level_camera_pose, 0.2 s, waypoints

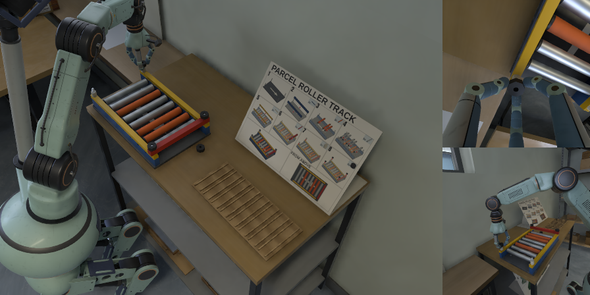R -304 1009 1328, 1 100 0, -82 0 -58, 26, tips 0 -22 147, 20 11 147, -15 9 147. Base. Camera 1108, 0 75 66, 100 0 0
R424752582501600500418500442026t500500500i500500500m500500500 B500500500

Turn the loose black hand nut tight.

R424752582501600499400500491008t500515494i485491492m512492493
